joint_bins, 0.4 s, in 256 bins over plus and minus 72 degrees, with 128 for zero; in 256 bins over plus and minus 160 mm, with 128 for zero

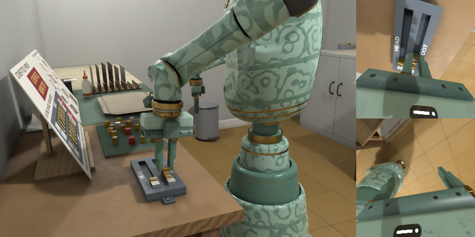R joints -28 53 6 113 74 -89 41, 250 -443 745, 0 1 -100, -1 -100 -1, 110. L joints 0 94 -26 115 90 -65 -20, 338 477 863, 9 5 -99, -93 -36 -10, 16. Torso joints 338. Base. Camera 270 1151 1181, 5 -95 -29, -100 -4 -5

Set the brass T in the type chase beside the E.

128 128 128 128 128 128 128 255 132 115 134 119 140 106 123 0 128 128 128 128
